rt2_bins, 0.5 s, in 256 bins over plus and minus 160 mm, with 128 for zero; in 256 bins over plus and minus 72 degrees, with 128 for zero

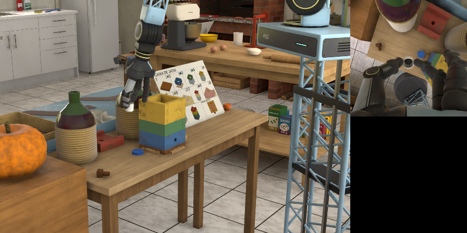R 577 -361 245, 22 -19 -96, -64 -77 0, 25, tips 0 -26 175, 30 94 177, 0 23 177, -30 94 176. Base. Camera 1169 1483 752, -38 -88 -28, -92 39 1

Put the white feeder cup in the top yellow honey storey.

0 55 88 151 128 128 150 237 128 128 128 128 128 128 128 128 128 128 128 128 128 128 128
